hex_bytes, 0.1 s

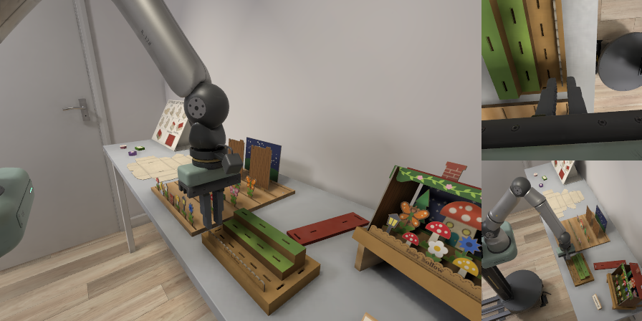R -59 250 393, 0 100 0, -80 0 -60, 13. Base. Camera 315, 0 30 95, 100 1 0

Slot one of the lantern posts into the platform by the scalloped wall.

6F18087B5800800800CC3800800800
